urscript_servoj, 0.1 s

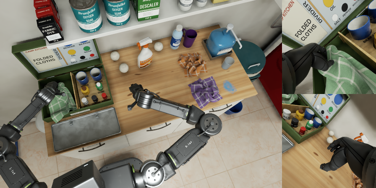R joints 97 74 -96 130 61 -64 55, 474 -246 1082, 4 1 -100, 99 15 4, 53, tips 13 7 105, 18 72 106, 3 72 105, -11 73 102, -24 74 92. L joints 88 37 -100 82 56 -54 60, 660 180 998, 4 0 -100, -100 -2 -4, 0, tips 17 -36 102, 17 -55 104, 2 -43 108, -10 -40 103, -23 -41 92. Torso joints 787. Base. Camera 97 -165 2077, 35 -11 -93, -28 -96 1
servoj([1.6874, 1.2942, -1.6677, 2.2668, 1.0627, -1.1160, 0.9567]) # right
rq_move(89) # right
set_thumb([0.013, 0.007, 0.105]) # right
set_index([0.018, 0.072, 0.106]) # right
set_middle([0.003, 0.072, 0.105]) # right
set_ring([-0.011, 0.073, 0.102]) # right
set_little([-0.024, 0.074, 0.092]) # right
servoj([1.5286, 0.6483, -1.7445, 1.4307, 0.9693, -0.9455, 1.0530]) # left
rq_move(255) # left
set_thumb([0.017, -0.036, 0.102]) # left
set_index([0.017, -0.055, 0.104]) # left
set_middle([0.002, -0.043, 0.108]) # left
set_ring([-0.010, -0.040, 0.103]) # left
set_little([-0.023, -0.041, 0.092]) # left
set_torso([0.787])
set_base([0.000, 0.000, 0.0000])

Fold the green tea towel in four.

rq_move(88) # right
set_little([-0.023, 0.074, 0.092]) # right
servoj([1.5285, 0.6475, -1.7440, 1.4288, 0.9690, -0.9453, 1.0529]) # left
rq_move(254) # left
set_thumb([0.016, -0.058, 0.089]) # left
set_index([0.017, -0.045, 0.101]) # left
set_middle([0.005, -0.029, 0.100]) # left
set_ring([-0.010, -0.041, 0.102]) # left
set_base([0.000, 0.000, -0.0001])
